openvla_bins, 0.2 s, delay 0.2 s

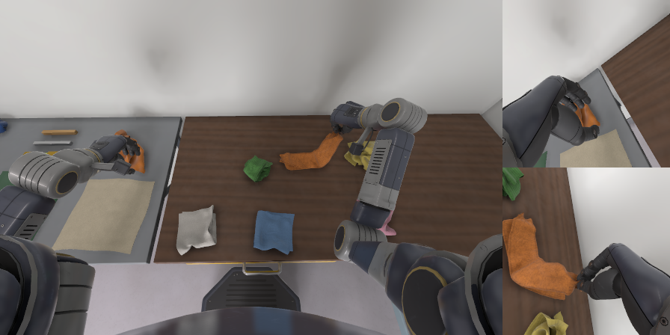R 293 -126 683, 26 22 94, -71 -62 34, 0, tips 16 41 125, 22 51 126, 8 51 126, -12 47 122, -28 49 109. L -341 -18 590, 0 36 93, 2 93 -36, 40, tips 15 -19 125, 21 -74 125, 4 -74 125, -12 -75 122, -27 -77 109. Base. Head 0 57. Camera 1471, 0 -54 -84

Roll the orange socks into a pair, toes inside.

132 129 136 124 123 127 0 128 128 128 128 128 128 128 128 128 128 128 128 128 128 128 128 128 128 128 128 128 107 128 128 128 128 128 128 128 128 128 128 128 128 128 128 128 128 128 128 128 128
